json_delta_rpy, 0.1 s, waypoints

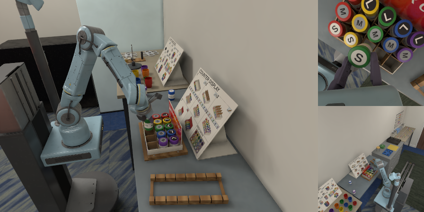R 463 -175 130, 29 30 -91, 72 -70 0, 41. Base. Camera 388 -971 694, 12 84 -52, 98 -17 -4

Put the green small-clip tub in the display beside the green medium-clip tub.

{"arm": {"position": {"x": 0.9, "y": 0.5, "z": -42.8}, "rotation": {"roll": 0.1, "pitch": 0.0, "yaw": -0.1}, "grip": 0.45}, "base": {"forward": -0.2, "left": 0.5, "turn_left": 0.0}}
